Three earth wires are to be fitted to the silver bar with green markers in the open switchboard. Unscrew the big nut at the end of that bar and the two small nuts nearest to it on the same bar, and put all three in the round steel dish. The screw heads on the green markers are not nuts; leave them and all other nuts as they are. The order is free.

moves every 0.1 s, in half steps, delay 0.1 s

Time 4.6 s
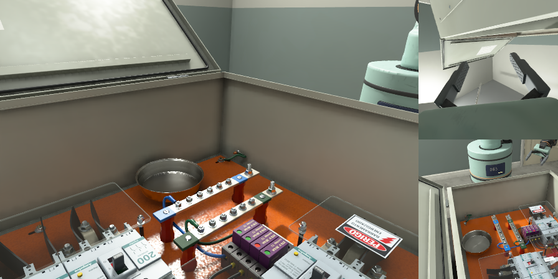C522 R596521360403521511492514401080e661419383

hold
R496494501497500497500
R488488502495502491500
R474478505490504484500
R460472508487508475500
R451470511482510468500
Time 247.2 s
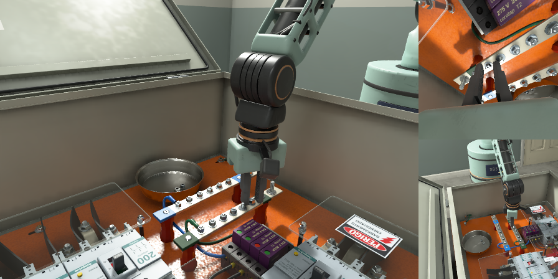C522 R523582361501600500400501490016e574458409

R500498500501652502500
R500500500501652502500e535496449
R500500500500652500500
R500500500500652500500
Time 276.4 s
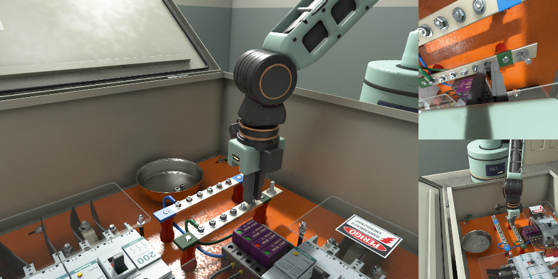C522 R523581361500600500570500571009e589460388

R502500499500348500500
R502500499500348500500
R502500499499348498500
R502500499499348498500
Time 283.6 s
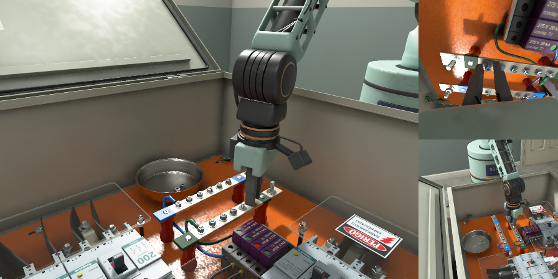C522 R523581361500600500451500413016e570459415

hold
hold
R500500500500546500500
R500500500500592500500
R500498500500630500500
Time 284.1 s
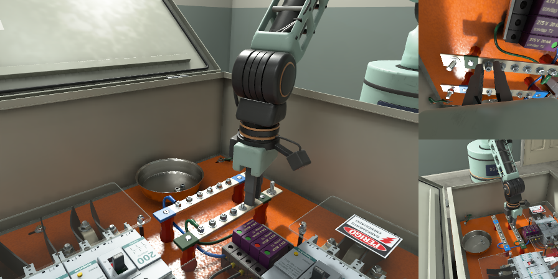C522 R523581361500600500437500422016e571459414

R500498500500646500500
R498498501500650500500
R500498500500652500500
R500498500501652502500
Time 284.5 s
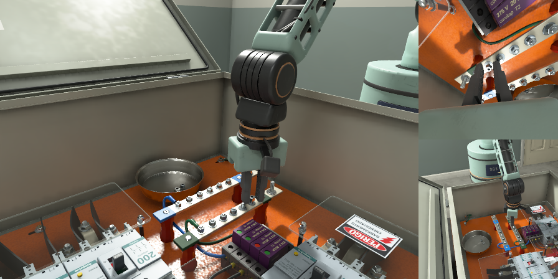C522 R523581361500600500400500491016e574457408

R500498500501652502500
R500498500501652502500
R501498502500652500500
R501498502500652500500
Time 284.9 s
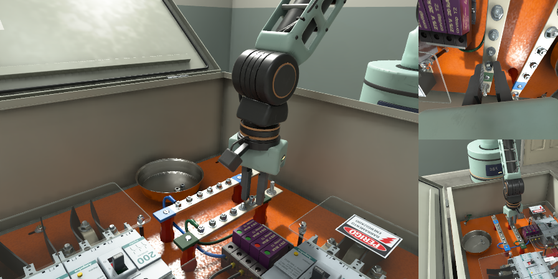C522 R523581361500600500419500559016e578456403

R501498502500652500500
R500500500500652500500
R500500500500652500500
R500500500500652500500
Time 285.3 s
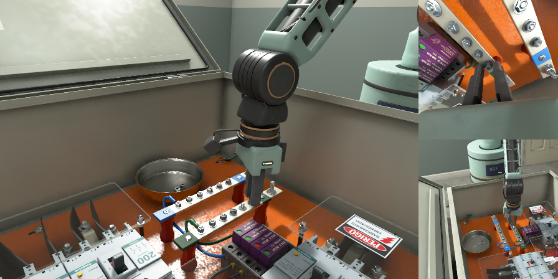C522 R523581361500600500499500600016e584457395

R500498500500652500500
R500498500500652500500
R500498500500652500500
R500498500501652502500e536520457
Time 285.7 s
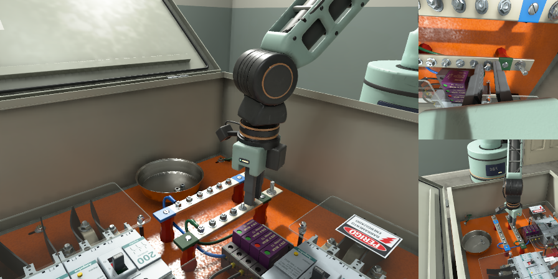C522 R523581361500600500572500569016e589459389

R500500500500646500500
R502500499500614500500
R500498500500574500491
hold
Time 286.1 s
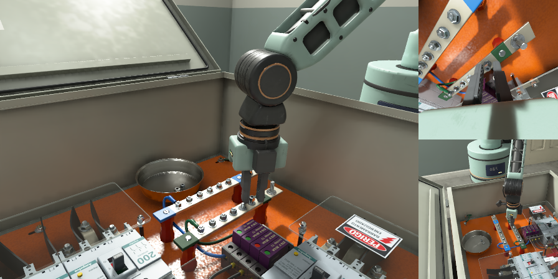C522 R523581361500600500600500509016e593462384

R500498500500506500500
R500500500500458500500
R500500500500410500500
R501500502500372500500
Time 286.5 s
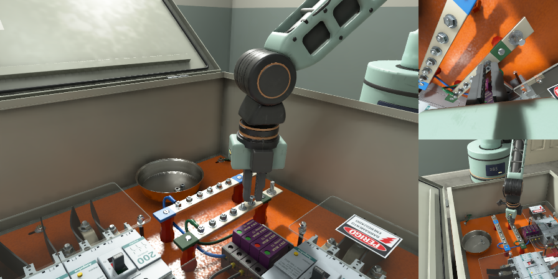C522 R523581361500600500598500521010e592462385

R501500502500356500500
R501500502500350500497
R500500500500348500500
R500500500500348500500
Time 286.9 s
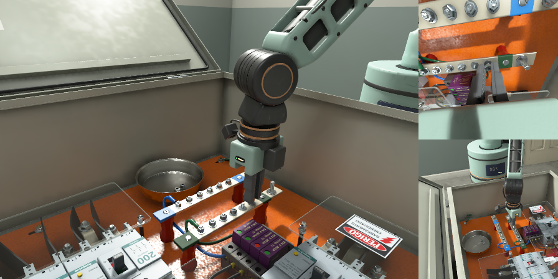C522 R523581361500600500554500584009e588459390

R500500500500348500500
R500500500500348500500
R500500500500348500500
R500500500499348498500
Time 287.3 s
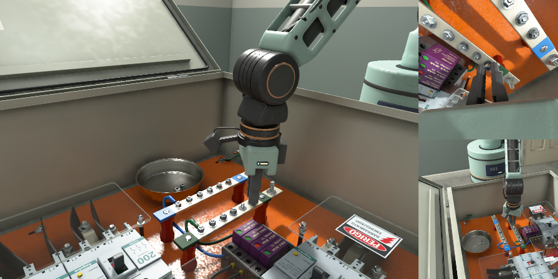C522 R523581361499600500475500597009e583457396

R502500499499350498500
R502500499499350498500
R502500499500348500500
R502500499500348500500
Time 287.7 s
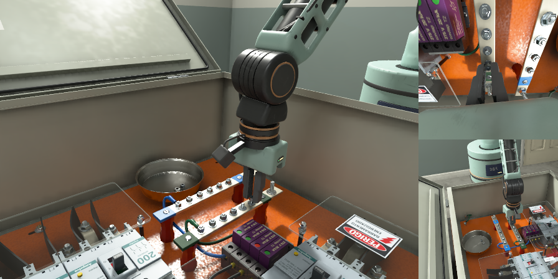C522 R523581361500600500412500548009e578456403

R502500499500348500500
R502500499500348500500
R502500499499348498500
R502498499499348498500
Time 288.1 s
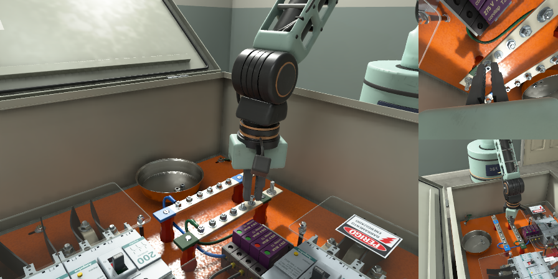C522 R522581361500600500405500468009e574457410

R502498499499356498500
R502498499500388500500
R502498499500424500507
hold
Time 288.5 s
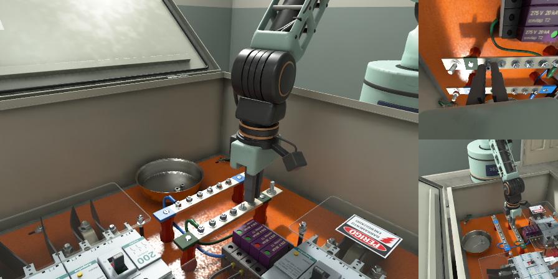C522 R522581361500600500445500416009e570459415

hold
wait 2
R500500500
hold
hold
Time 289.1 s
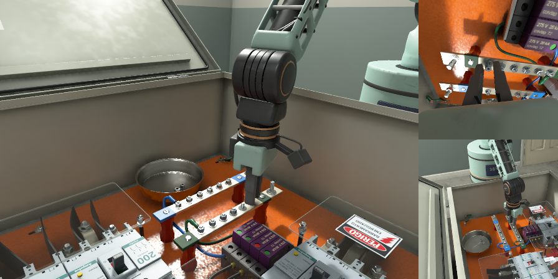C522 R523581361500600500451500413016e570459416

R500500500500544500500
R501500502500590500500
R500498500500630500500
R500498500500646500500
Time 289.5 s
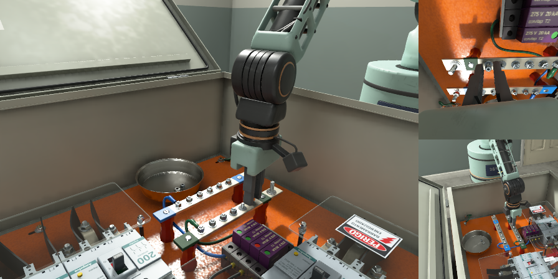C522 R523581361500600500424500435016e571458413

R500498500500650500500
R500498500500652500500
R500498500500652500500
R500498500501652502500e535494449
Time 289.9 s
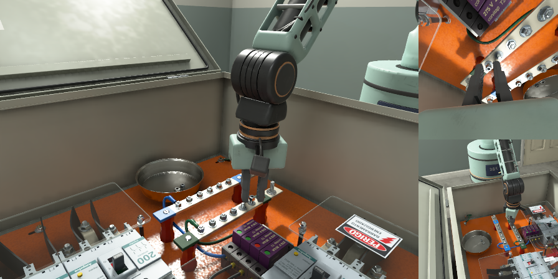C522 R523581361500600500400500501016e574457408

R500498500501652502500
R500498500501652502500
R500498500500652500500
R499498503500652500500
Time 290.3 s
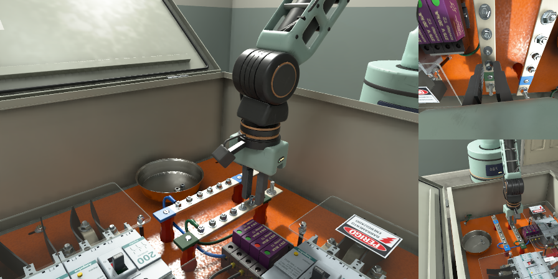C522 R523581361500600500433500574016e580456401

R500500500500652500500
R500500500500652500500
R500500500500652500500
R500500500500652500500
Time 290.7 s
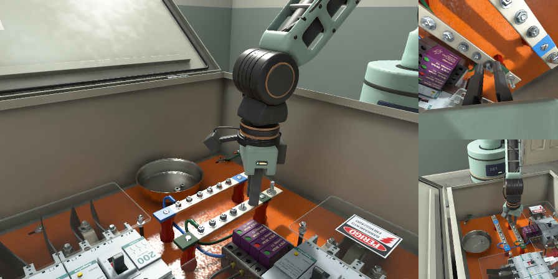C522 R523581361500600500519500598016e586458393

R500498500500652500500
R500498500500652500500
R500498500500652500500
R501500502500646500500
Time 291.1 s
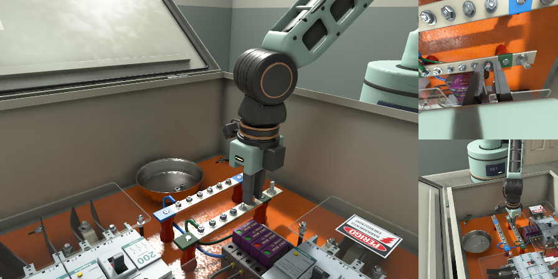C522 R523581361500600500585500553016e590460387

R500500500500614500500
R502498499500576500491
R500498500
R502498499500506500500
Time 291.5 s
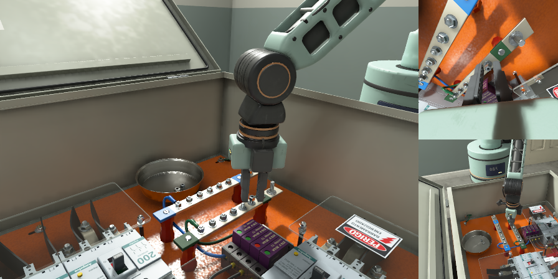C522 R523581361500600500600500504016e593462384

R501500502501456502500
R501500502500408500500
R501498502500372500500
R501498502502356499500
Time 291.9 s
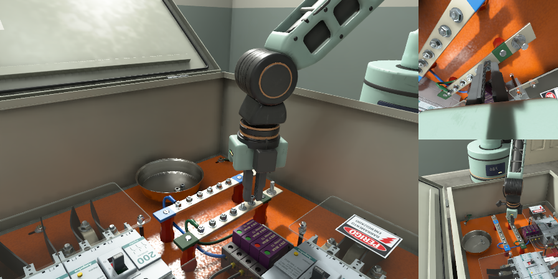C522 R523581361500600500593500538010e591461386

R501498502500350500497
R501498502500348500500
R500498500500348500500
R500498500500348500500
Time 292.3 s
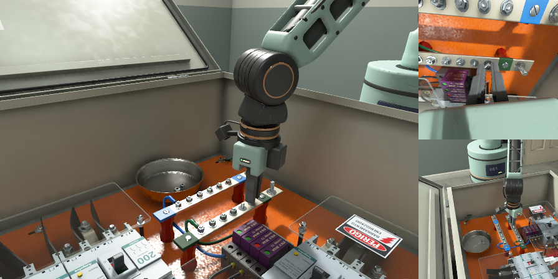C522 R523581361500600500545500589009e588458390

R500498500500348500500
R500498500500348500500e470494536
R500498500500348500500
R500498500500348500500
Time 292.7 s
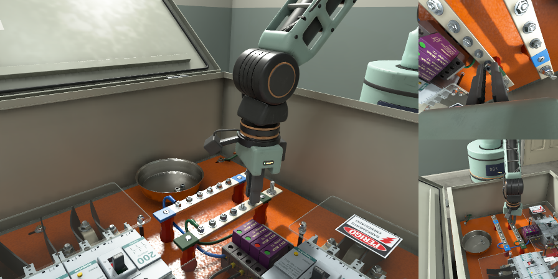C522 R523581361499600500456500590009e582456398

R500498500500348500500
R499498498500348500500
R501498497500348500500
R501496497499350498500
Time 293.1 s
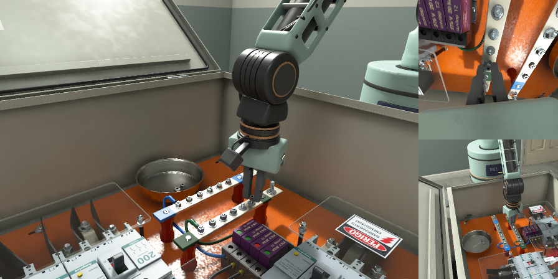C522 R523581361499600500404499529009e577456404

R501496497499350498500
R501496497499348498500
R501494497498348501500
R501494497498354501500
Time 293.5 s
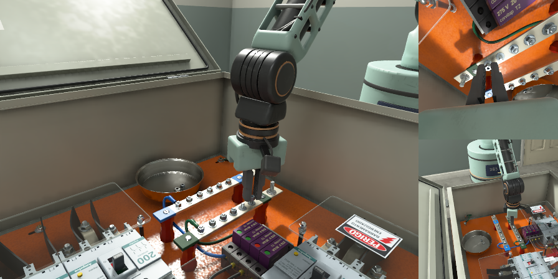C522 R522581361500600500413500450009e573458411

R502494499498386501500
R502494499500424500500
hold
R502494499500484500500
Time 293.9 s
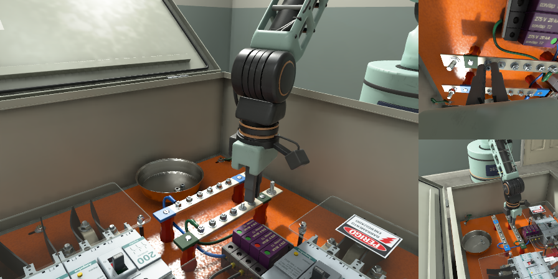C522 R522581361500600500450500414009e570459415

hold
hold
hold
R500498500500500500500
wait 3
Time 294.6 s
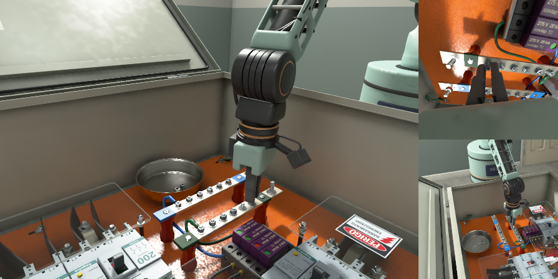C522 R522581361500600500452500412009e570459416

R500498500500500500507
hold
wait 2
R503500501500504500500
R503498501500538500500
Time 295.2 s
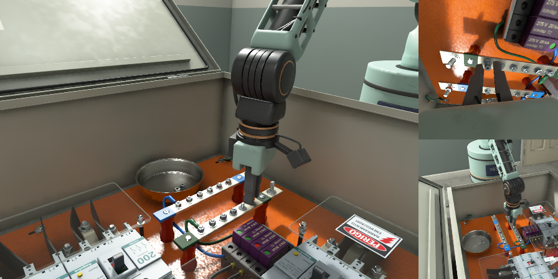C522 R522580361500600500452500412016e570459415

R504496499500582500500
R502494499500622500500
R502496499500642500500
R500498500500650500500
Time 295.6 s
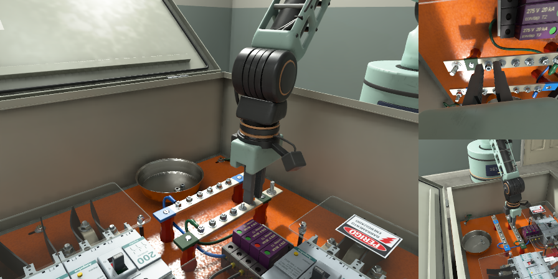C522 R523580361500600500420500440016e573457411

R500500500500652500500
R500500500500652500500
R500500500500652500500
R500498500500652500500
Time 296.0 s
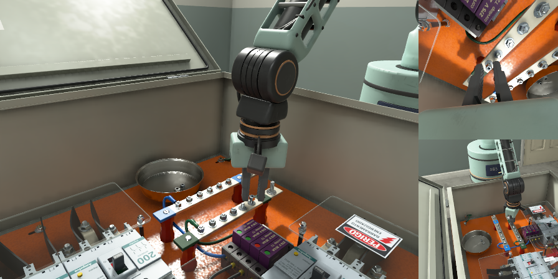C522 R523580361500600500402500518016e577456405

R498498501500652500500
R498498501500652500500
R500500500500652500500
R500500500500652500500
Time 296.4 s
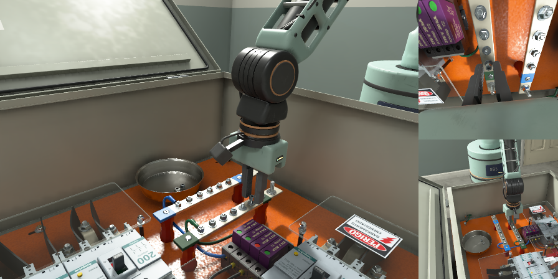C522 R523580361500600500446500584016e582456398

R500500500501652502500
R501500502501652502500
R501500502500652500500
R501500502500652500500
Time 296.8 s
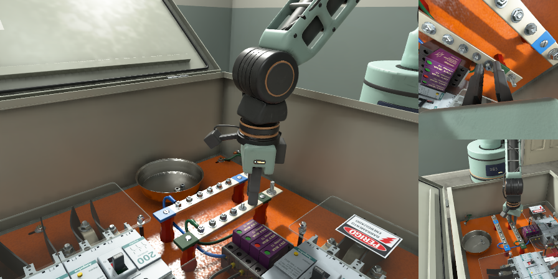C522 R523580361499600500525500597016e587458392

R500500500500652500500
R500500500500652500500
R500498500500650500500
R500500500500620500500
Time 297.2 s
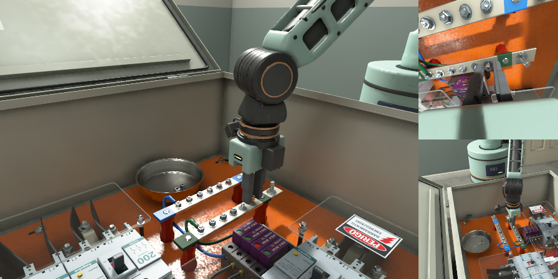C522 R523580361500600500588500547016e591460386

R500500500500582500491
R500498500500542500500
R500498500500514500500
R500498500500468500500
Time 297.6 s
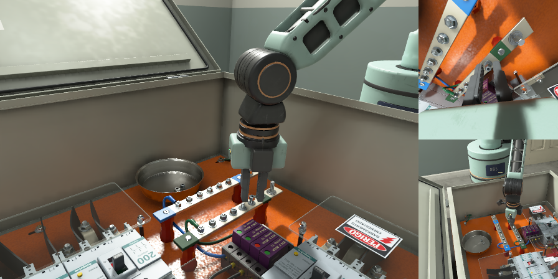C522 R523580361500600500600500504016e593462384

R500500500500418500500
R500500500500378500500
R500500500500358500500
R500500500500352500497
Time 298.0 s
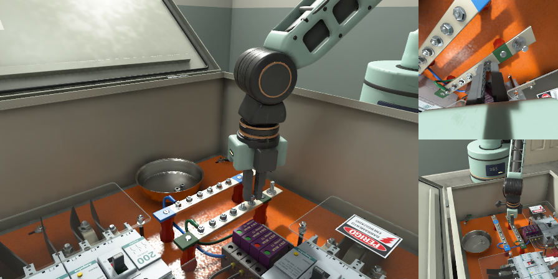C522 R523580361500600500590500544010e590460387

R500500500500350500500
R500500500500348500500
R500500500499348498500
R500500500499348498500
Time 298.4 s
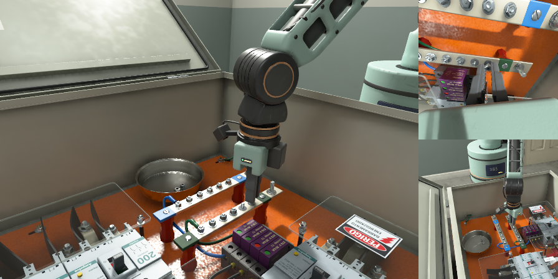C522 R523580361499600501530500595009e586457393

R500500500499348498500
R500500500500348500500
R500500500498348501500
R500498500498348501500
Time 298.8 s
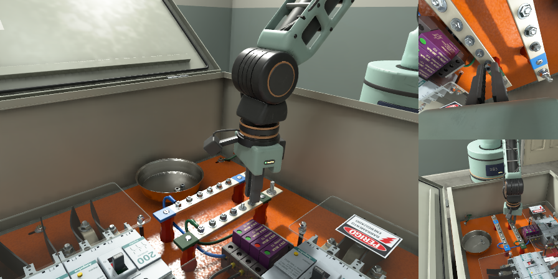C522 R523580361500600500451500587009e581456400

R500498500500348500500
R500498500500350500500
R502498499500350500500
R502496499499350498500
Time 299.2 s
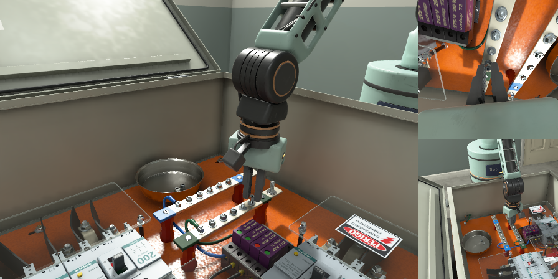C522 R523580361500600500403500523009e576456407

R502496499500348500500
R500496500500348500500
R500494500500350500500
R500494500500380500500
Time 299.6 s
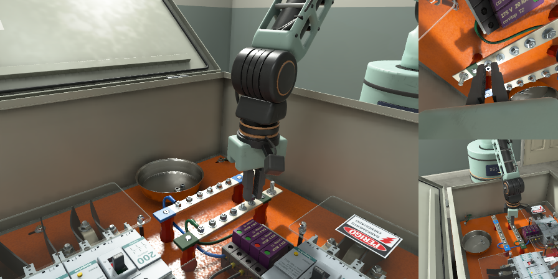C522 R523580361500600500417500445009e571458413

R500494500500416500500
R500494500500456500500
R500494500500480500500
hold
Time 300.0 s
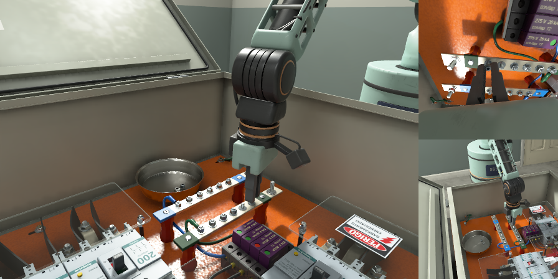C522 R523580361500600500450500413009e570459416

hold
hold
R500498500
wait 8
R500498500500500500507
hold
hold
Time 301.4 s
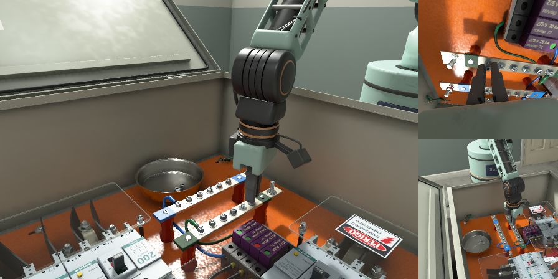C522 R523580361500600500451500413009e569459416

hold
R503500501500520500500
R503498501500564500500
R502496499500606500500
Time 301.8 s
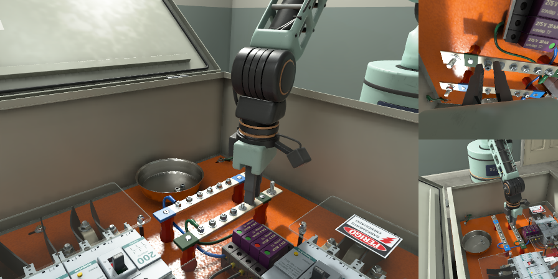C522 R523580361500600500447500415016e570459416

R500496500500636500500
R500496500500646500500
R500498500500650500500
R500500500500652500500
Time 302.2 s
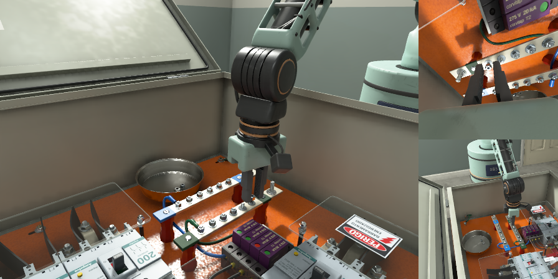C522 R523580361500600500405500469016e574457410

R500500500500652500500
R500500500501652502500
R500498500501652502500
R500498500500652500500
